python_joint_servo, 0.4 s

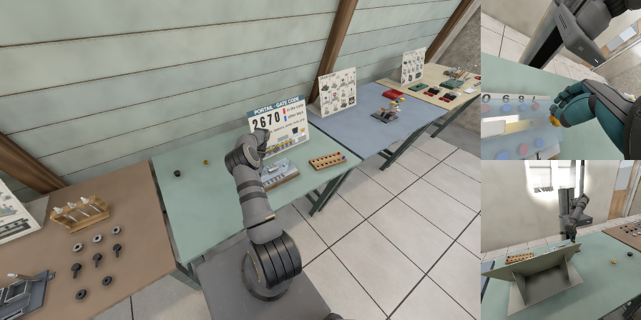R joints 8 69 -45 65 41 100 172, 407 -207 75, -2 0 -100, -72 70 2, 9, tips 22 37 99, 20 59 106, 6 58 105. Torso joints 591. Base. Camera 6 119 763, 59 -33 -74, -49 -87 0
arm.servo_j([0.133, 1.212, -0.780, 1.141, 0.722, 1.750, 2.999])
arm.gripper.move(0.009)
arm.move_thumb(0.022, 0.037, 0.099)
arm.move_index(0.020, 0.059, 0.106)
arm.move_middle(0.006, 0.058, 0.105)
torso.move(0.591)
base.move(0.000, 0.000, 0.000)

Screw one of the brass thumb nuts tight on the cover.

arm.servo_j([0.133, 1.218, -0.777, 1.129, 0.727, 1.748, 3.002])
arm.gripper.move(0.052)
arm.move_thumb(0.008, 0.004, 0.103)
arm.move_index(0.021, 0.065, 0.107)
arm.move_middle(0.005, 0.065, 0.105)
